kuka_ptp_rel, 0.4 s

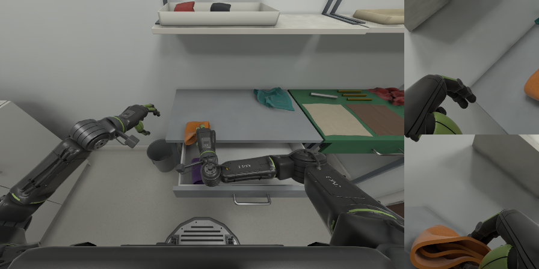R joints 56 22 -98 111 -33 -87 97, 497 9 805, 74 8 -67, 66 6 75, 9, tips 16 37 123, 23 60 125, 7 61 124, -10 43 56, -22 42 51. L joints 20 55 -20 129 38 -54 28, 489 206 888, 44 -17 -88, -81 33 -47, 70, tips 15 -4 124, 24 -89 125, 7 -89 125, -10 -40 66, -22 -39 59. Torso joints 315. Base. Head 0 50. Camera 99 1 1280, 64 0 -77, 0 -100 0

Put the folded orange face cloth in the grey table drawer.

R: PTP_REL {A1 0.97, A2 0.10, A3 -1.25, A4 0.78, A5 -2.05, A6 -1.41, A7 0.62}
R: GRIP(0.0)
R: SET_index({index_x 0.6, index_y -0.9, index_z -0.5})
R: SET_middle({middle_x -0.6, middle_y -1.6, middle_z -0.2})
L: GRIP(69.9)
